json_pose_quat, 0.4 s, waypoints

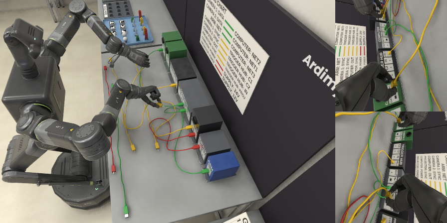R 563 -129 979, 57 -42 -71, 59 81 0, 2, tips 15 35 124, 16 61 125, 7 45 63, -10 42 56, -22 42 51. L 561 193 977, 58 41 -71, -57 82 1, 4, tips 15 -33 124, 16 -60 126, 7 -45 64, -10 -43 56, -22 -42 51. Base. Camera 443 -815 1777, 15 61 -78, 97 -23 0
{"right": {"position": [0.563, -0.129, 0.979], "rotation": [0.361, 0.285, 0.880, -0.119], "gripper": 0.002, "thumb": [0.015, 0.035, 0.124], "index": [0.016, 0.061, 0.125], "middle": [0.007, 0.045, 0.063], "ring": [-0.010, 0.042, 0.056], "little": [-0.022, 0.042, 0.051]}, "left": {"position": [0.561, 0.193, 0.977], "rotation": [0.364, -0.276, 0.882, 0.117], "gripper": 0.004, "thumb": [0.015, -0.033, 0.124], "index": [0.016, -0.060, 0.126], "middle": [0.007, -0.045, 0.064], "ring": [-0.010, -0.043, 0.056], "little": [-0.022, -0.042, 0.051]}, "base": [0.000, 0.000, 0.000]}

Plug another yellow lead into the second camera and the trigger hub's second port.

{"right": {"position": [0.593, -0.025, 0.973], "rotation": [0.375, 0.194, 0.903, -0.080], "gripper": 0.000, "thumb": [0.017, 0.051, 0.119], "index": [0.018, 0.044, 0.119], "ring": [-0.011, 0.042, 0.056]}, "left": {"position": [0.591, 0.212, 0.971], "rotation": [0.375, -0.190, 0.904, 0.078], "gripper": 0.000, "thumb": [0.016, -0.042, 0.122], "index": [0.017, -0.051, 0.123], "ring": [-0.010, -0.042, 0.057]}}
